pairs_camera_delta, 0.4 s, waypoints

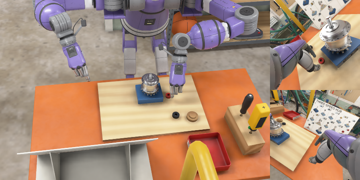R -197 -70 1338, 23 59 77, 27 73 -63, 34, tips 15 13 125, 15 81 126, 6 44 74, -10 40 66. L 161 6 1430, -3 66 75, 7 -75 66, 20, tips 15 -22 124, 15 -71 125, 6 -43 74, -10 -40 66. Camera 1119, 2 -66 -75

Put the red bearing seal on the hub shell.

R: position x=+0 y=+0 z=+0 grip=+1 thumb thumb_x=+0 thumb_y=+0 thumb_z=+0 index index_x=+0 index_y=+0 index_z=+0 middle middle_x=+0 middle_y=+0 middle_z=+0 ring ring_x=+0 ring_y=+0 ring_z=+0 | L: position x=-4 y=+3 z=+3 grip=+2 thumb thumb_x=+0 thumb_y=+2 thumb_z=+0 index index_x=+0 index_y=-2 index_z=+0 middle middle_x=+0 middle_y=+0 middle_z=+0 ring ring_x=+0 ring_y=+0 ring_z=+1
